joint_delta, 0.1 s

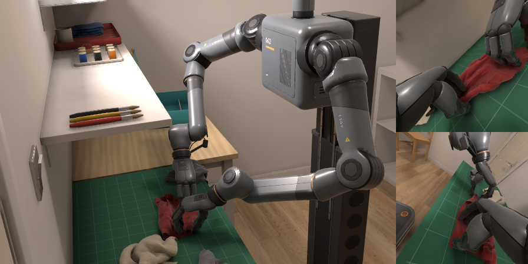R joints 47 58 -94 110 59 -20 -8, 411 -86 797, -2 0 -100, 22 98 0, 42, tips 17 17 124, 26 76 125, 6 76 124, -15 76 121. L joints 4 41 -57 101 -26 -33 69, 466 81 802, 23 -11 -97, -90 36 -26, 27, tips 17 -25 123, 25 -69 125, 6 -69 125, -15 -70 121. Torso joints 757. Base. Camera 732 1206 1581, -25 -89 -38, -95 29 -6

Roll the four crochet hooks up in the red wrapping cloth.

R501499499498502499499501t500500500i500501500m500501500r500499500 L505502495496496502509500t500500500i500499500m500500500r500500500 B500500500
